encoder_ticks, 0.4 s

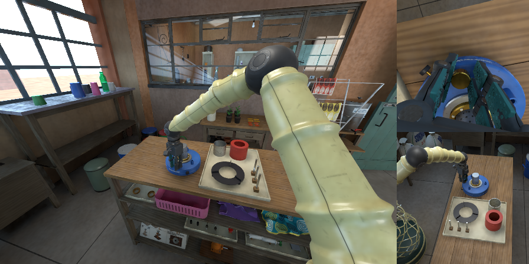R joints 131 4 35 92 -37 -52 -83, 772 33 918, 1 0 -100, 76 64 0, 28. Torso joints 555. Camera 141 -13 1435, 89 -12 -44, -13 -99 0
3539,2097,2444,3097,1627,1458,1099,28,555

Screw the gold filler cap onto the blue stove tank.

3583,2010,2342,3083,1797,1506,1555,18,555
